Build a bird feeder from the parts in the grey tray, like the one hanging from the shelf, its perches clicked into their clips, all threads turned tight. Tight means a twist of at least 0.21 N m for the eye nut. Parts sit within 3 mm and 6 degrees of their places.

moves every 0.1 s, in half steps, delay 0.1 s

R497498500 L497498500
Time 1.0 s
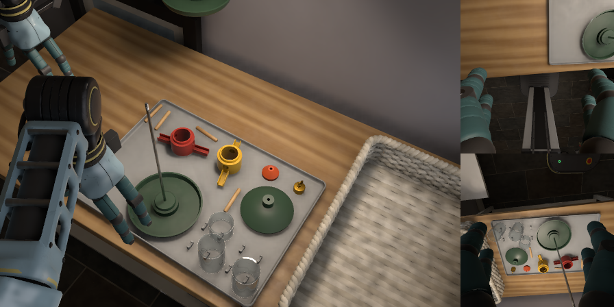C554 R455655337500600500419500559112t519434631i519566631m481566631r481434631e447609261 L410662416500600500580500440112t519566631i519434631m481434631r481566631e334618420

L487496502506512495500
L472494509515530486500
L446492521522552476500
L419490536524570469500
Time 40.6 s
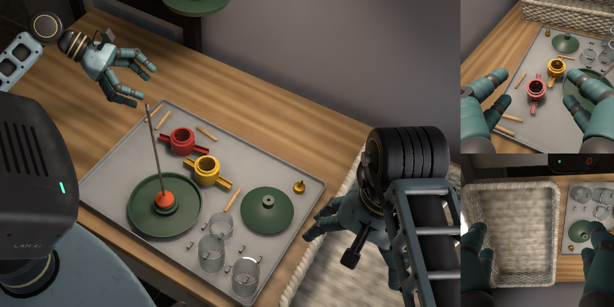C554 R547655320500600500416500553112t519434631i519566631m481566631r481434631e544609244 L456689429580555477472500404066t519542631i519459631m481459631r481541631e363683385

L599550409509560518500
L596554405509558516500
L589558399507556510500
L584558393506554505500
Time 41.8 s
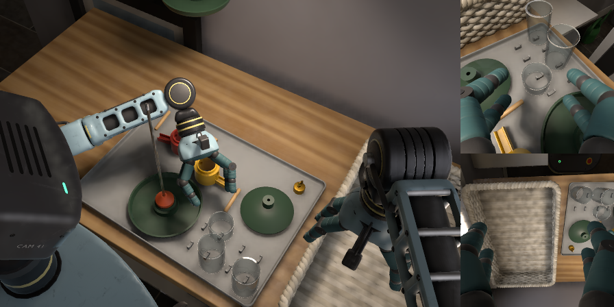C554 R547655319500600500416500553112t519434631i519566631m481566631r481434631e544609243 L494718379530562428408500461066t519542631i519459631m481459631r481541631e407693388

hold
hold
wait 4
L496498501
hold
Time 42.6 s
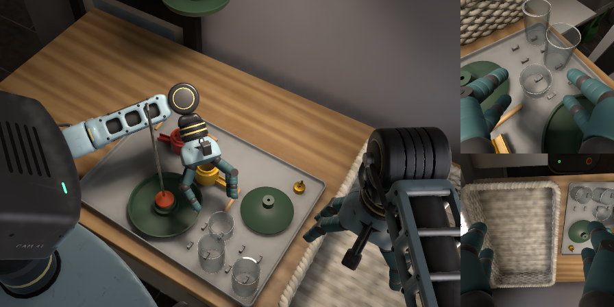C554 R547655319500600500416500554112t519434631i519566631m481566631r481434631e544609243 L494719378529562427407499463066t519542631i519459631m481459631r481541631e408693387

hold
hold
L509522478
L519544455499500498500
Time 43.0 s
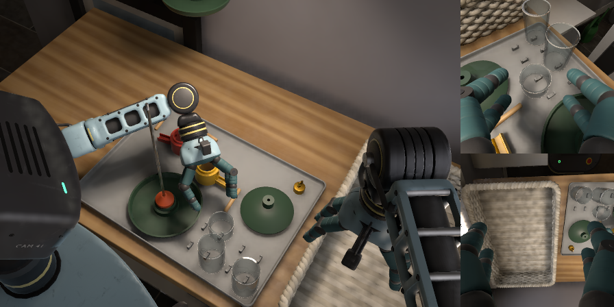C554 R547655319500600500416500554112t519434631i519566631m481566631r481434631e544609243 L494719378529562427407499462066t519542631i519459631m481459631r481541631e408693387

L525556441
L525552443
L514536462
L505518481
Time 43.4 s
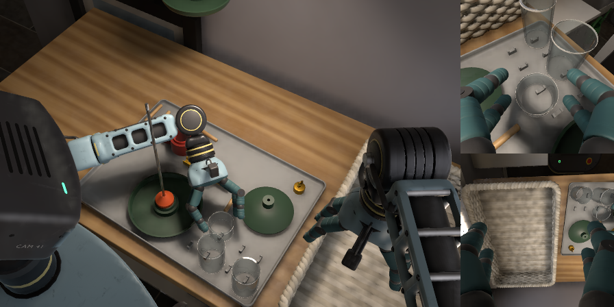C554 R547655319500600500416500554112t519434631i519566631m481566631r481434631e544609243 L498728369529561427407500463066t519542631i519459631m481459631r481541631e410697383

hold
hold
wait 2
Lm500513500r500487500
Lm500510501r500492502
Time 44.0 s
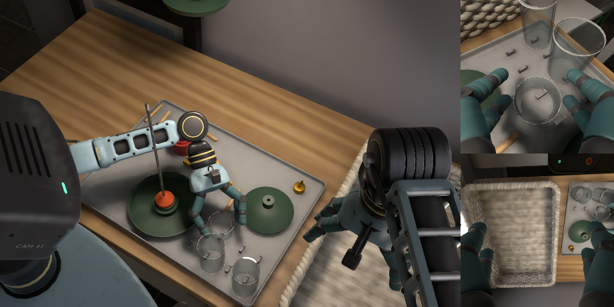C554 R547655319500600500416500554112t519434631i519566631m481566631r481434631e545609243 L499730367529562427407500463066t519542631i519459631m481459631r481541631e410698382

Lm500514500r500487500
Lm500513499r500487499
Lm500515497r500484497
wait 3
Lr500486498
hold
hold
L497462500
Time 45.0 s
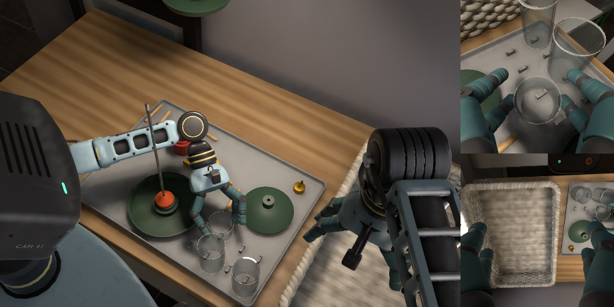C554 R547655319500600500416500554112t519434631i519566631m481566631r481434631e545609243 L499730367529562427407500463066t519542631i519459631m481467632r481534632e410698382

L497424500500498500500
L496380505500496500500
L497354512500494500500
L497340520499492498500
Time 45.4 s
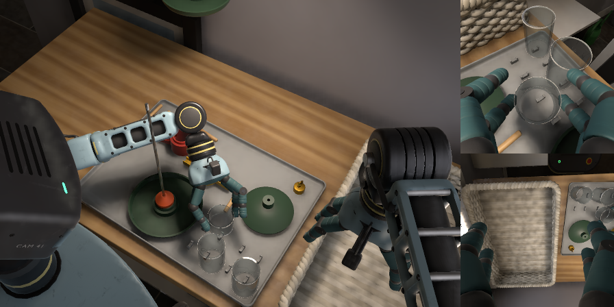C554 R547655319500600500416500554112t519434631i519566631m481566631r481434631e544609243 L499719368530562427408500461066t519542631i519459631m481467631r481534632e410696384

L495336526499490498500
L492336529499490498500
L487336530500490500500
L481336525500488500500
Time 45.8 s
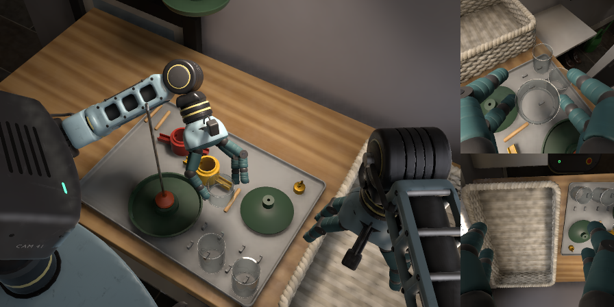C554 R547655319500600500416500554112t519434631i519566631m481566631r481434631e545609243 L498692372535562429410500456066t519542631i519459631m481467631r481534632e412688390

L472336519500486500500
L458340511499480498500e486424544
L445344504499476498500e466422544
L426354501499474498500e452430539
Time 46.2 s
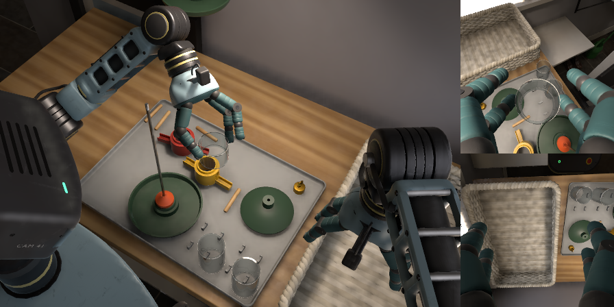C554 R547655319500600500416500553112t519434631i519566631m481566631r481434631e545609243 L495664376540562433414500448066t519542631i519459631m481467631r481534632e414677397

L410366503497472500500
L397390516497474500500
L392414530497476500500e409454519
L404450535500480500500e410468511
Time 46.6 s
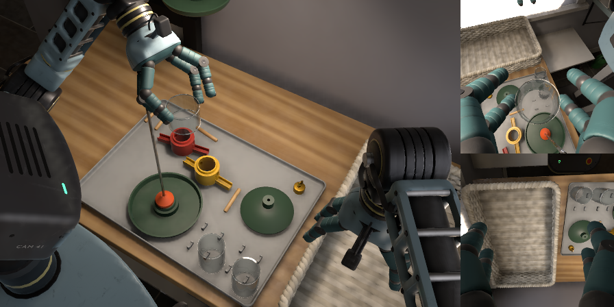C554 R547655319500600500416500553112t519434631i519566631m481566631r481434631e544609243 L481641377551562441424500435066t519542631i519459631m481467631r481534632e405666403

L425484534500484500500e421488502
L454532522498490501500
L478574511
L494616505
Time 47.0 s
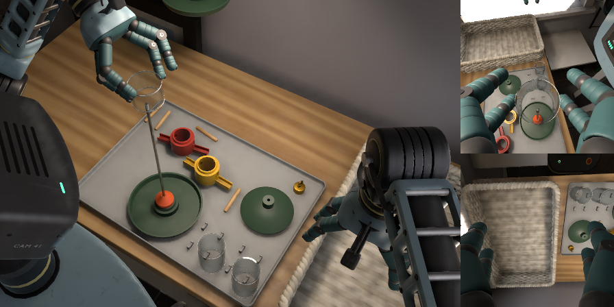C554 R547655320500600500416500553112t519434631i519566631m481566631r481434631e545609243 L468636383558562446432500427066t519542631i519459631m481467631r481534632e391663404

L498642501500500500500
L499660498
L496664498
L496664498
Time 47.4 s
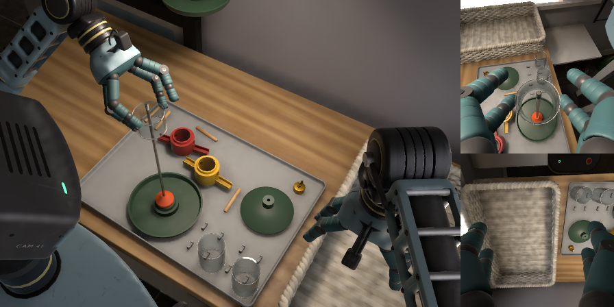C554 R547655320500600500416500553112t519434631i519566631m481566631r481434631e544609243 L467659384558561446432500427066t519542631i519459631m481467631r481534632e380676398

L497664500
L499666498
L499664498
L498660497
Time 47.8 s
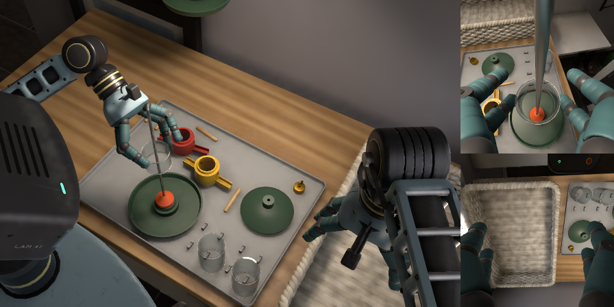C554 R547655320500600500416500554112t519434631i519566631m481566631r481434631e544609243 L467688384558561446432500427066t519542631i519459631m481467631r481534632e371686388

L496650498
L496624498
L496594498
L499556498
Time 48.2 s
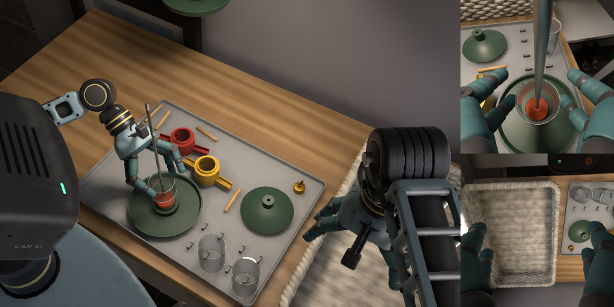C554 R547655320500600500416500554112t519434631i519566631m481566631r481434631e544609244 L467714384558561446432500427066t519542631i519459631m481467631r481534632e367692381

hold
hold
hold
hold
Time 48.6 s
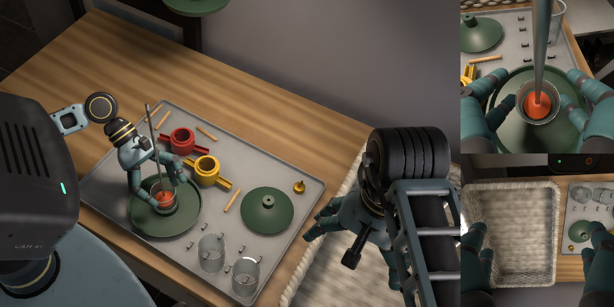C554 R547655320500600500416500553112t519434631i519566631m481566631r481434631e544609244 L467721384558561446432500427066t519542631i519459631m481467631r481534632e367694379

L499500498
L502504496
L502508493
L501510494
L500510497
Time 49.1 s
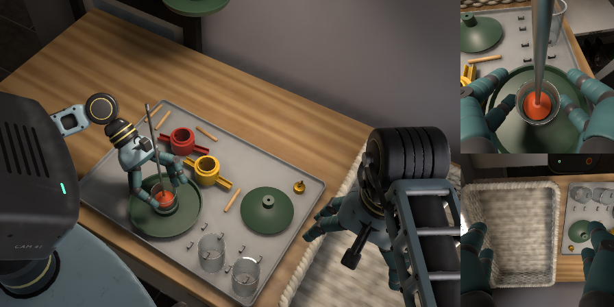C554 R547655320500600500416500554112t519434631i519566631m481566631r481434631e544609244 L468722383558561446432500427066t519542631i519459631m481467631r481534632e368694379

L499510498
L499510498
L500510497
L499498498
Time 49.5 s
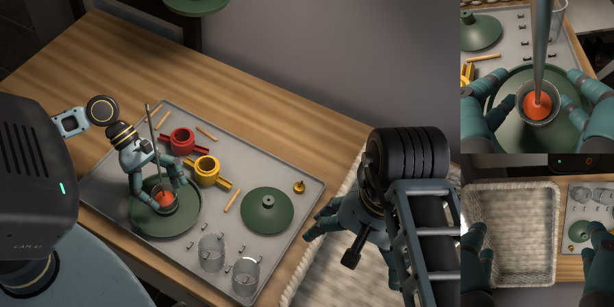C554 R547655320500600500416500553112t519434631i519566631m481566631r481434631e544609244 L468723383558561446432500427066t519542631i519459631m481467631r481534632e368694378

hold
hold
hold
hold
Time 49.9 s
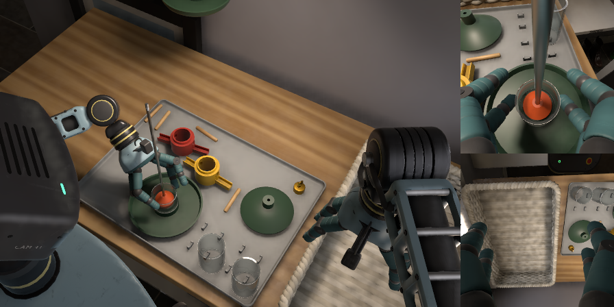C554 R547655320500600500416500554112t519434631i519566631m481566631r481434631e544609244 L468723383558562446432500427066t519542631i519459631m481467631r481534632e368694378

hold
L500494497
L500490497
hold
hold
